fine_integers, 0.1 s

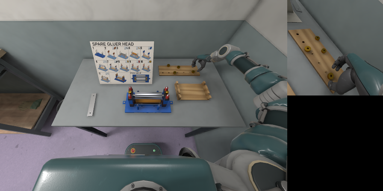R 664 -401 82, -1 1 -100, 94 35 0, 38, tips 15 21 124, 24 73 126, 7 73 125, -10 40 66, -22 39 60. Base. Head 0 60. Camera 121 -6 602, 50 0 -86, 0 -100 0
66437,-40129,8169,-17871,-25726,-69,3753,1479,2059,12433,2383,7308,12571,652,7318,12535,-951,4044,6553,-2159,3907,5958,0,0,0,-13,10403

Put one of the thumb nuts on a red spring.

67612,-41070,6333,-19038,-25008,-43,3761,1495,2054,12430,2381,7314,12568,649,7324,12532,-951,4044,6559,-2146,3908,5968,1,0,3,-21,10401
